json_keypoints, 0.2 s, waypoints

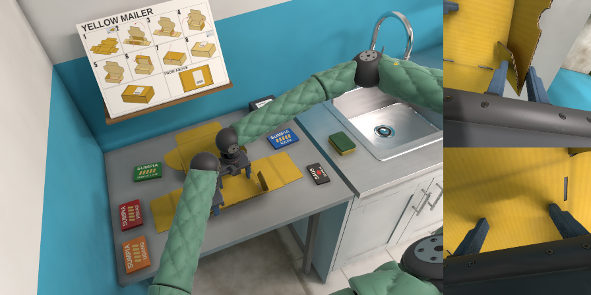R 736 290 15, 0 0 -100, -20 -98 0, 98. L 642 424 66, 0 0 -100, -98 19 0, 30. Base. Camera 70 628 956, 64 -29 -71, -52 -84 -12
{"right": {"points": [735.5, 290.4, 134.8, 747.8, 347.6, 14.6, 723.7, 232.2, 15.0]}, "left": {"points": [642.3, 424.0, 186.2, 617.8, 429.1, 66.2, 666.9, 419.5, 66.2]}, "base": [0.0, 0.0, 0.000]}

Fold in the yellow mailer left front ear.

{"right": {"points": [734.6, 295.0, 124.2, 745.6, 349.0, 2.1, 721.8, 232.1, 6.5]}, "left": {"points": [667.6, 420.8, 183.2, 653.7, 423.3, 63.3, 680.1, 418.2, 63.1]}, "base": [0.1, -0.2, -0.001]}
